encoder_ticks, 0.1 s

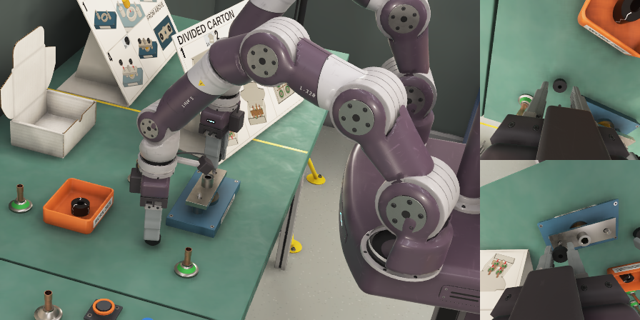R joints -3 16 34 102 -1 29 -163, 405 -175 90, -1 -1 -100, 24 97 -1, 29. L joints -21 42 24 77 0 38 30, 487 24 43, 0 0 -100, 15 -99 0, 46. Torso joints 703. Base. Camera 276 1213 948, 5 -85 -52, -98 -13 12
2019,2226,2431,3213,2040,2373,196,29,1807,2520,2319,2923,2047,2480,2388,46,703,0,0,2048

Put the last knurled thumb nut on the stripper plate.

2016,2233,2434,3211,2039,2365,148,0,1807,2520,2319,2923,2048,2480,2388,46,703,0,0,2048
